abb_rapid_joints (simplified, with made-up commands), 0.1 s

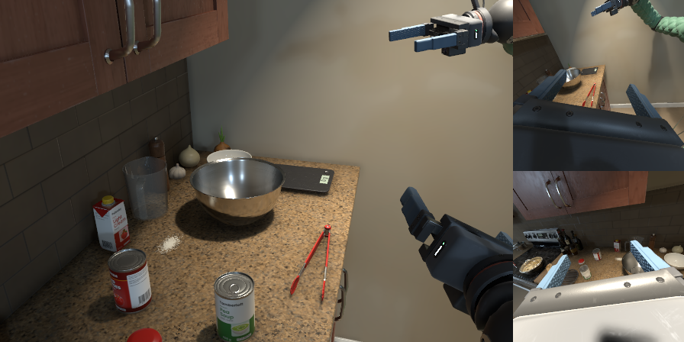R joints 63 89 -28 141 67 -45 -134, 582 -340 1423, 91 38 -15, 39 -92 1, 110. L joints 32 33 -3 140 -80 65 -34, 523 121 1290, 17 -98 -7, -89 -12 -43, 110. Torso joints 689. Camera 620 594 1553, 25 -87 -42, -96 -28 -1
T_ROB_R: MoveAbsJ [63.2,88.9,-28.0,140.7,66.5,-45.4,-133.5], v10, fine, tool0;
T_ROB_R: g_MoveTo 110.0;
T_ROB_L: MoveAbsJ [32.1,33.5,-2.6,140.2,-80.4,65.4,-33.9], v10, fine, tool0;
T_ROB_L: g_MoveTo 110.0;
Set_torso [689.4];

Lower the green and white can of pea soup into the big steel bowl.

T_ROB_R: MoveAbsJ [63.3,82.1,-29.0,142.1,61.7,-52.8,-131.6], v300, fine, tool0;
T_ROB_L: MoveAbsJ [32.1,33.4,-2.7,140.2,-80.4,65.4,-33.9], v10, fine, tool0;
